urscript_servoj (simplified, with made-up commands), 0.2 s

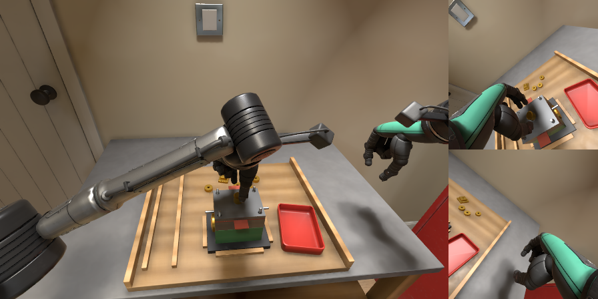R joints 77 89 -61 116 76 -65 30, 490 -371 185, 0 1 -100, 100 1 0, 19, tips 15 23 124, 16 71 125, 6 43 74, -10 40 66, -21 39 59. L joints 75 9 -65 105 32 -108 72, 475 -73 164, 0 0 -100, -100 -1 0, 35, tips 15 -21 125, 24 -72 125, 6 -72 125, -10 -40 66, -21 -39 60. Torso joints 235. Base. Camera 151 -8 484, 82 -8 -57, -9 -100 1
right: servoj([1.3483, 1.5453, -1.0667, 2.0265, 1.3264, -1.1328, 0.5212])
right: rq_move(204)
right: set_thumb([0.015, 0.023, 0.124])
right: set_index([0.016, 0.071, 0.125])
right: set_middle([0.006, 0.043, 0.074])
right: set_ring([-0.010, 0.040, 0.066])
right: set_little([-0.021, 0.039, 0.059])
left: servoj([1.3011, 0.1562, -1.1288, 1.8253, 0.5583, -1.8849, 1.2532])
left: rq_move(161)
left: set_thumb([0.015, -0.021, 0.125])
left: set_index([0.024, -0.072, 0.125])
left: set_middle([0.006, -0.072, 0.125])
left: set_ring([-0.010, -0.040, 0.066])
left: set_little([-0.021, -0.039, 0.060])
set_torso([0.235])
set_base([0.000, 0.000, 0.0000])

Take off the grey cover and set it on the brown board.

right: servoj([1.3475, 1.5458, -1.0676, 2.0268, 1.3262, -1.1313, 0.5215])
right: set_index([0.015, 0.070, 0.125])
right: set_middle([0.006, 0.044, 0.073])
right: set_little([-0.021, 0.040, 0.060])
left: servoj([1.3248, 0.2020, -1.1995, 1.8380, 0.5944, -1.8274, 1.3072])
left: rq_move(160)
left: set_index([0.024, -0.072, 0.126])
